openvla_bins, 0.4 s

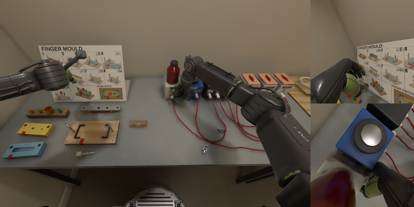R 101 -46 726, -71 41 57, 70 48 53, 11, tips 16 35 124, 21 61 127, 3 62 126, -12 57 121, -29 58 110. L -365 -109 553, -8 22 97, 75 65 -8, 25, tips 15 -27 125, 21 -66 125, 4 -67 125, -12 -67 122, -28 -69 109. Base. Head 0 50. Camera 575, 0 -64 -77

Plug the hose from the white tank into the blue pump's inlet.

128 128 127 128 128 128 68 128 127 128 128 127 126 129 129 127 128 131 127 129 130 127 128 128 127 128 128 128 65 128 128 128 128 128 128 128 128 128 128 128 128 128 128 128 128 128 128 128 128
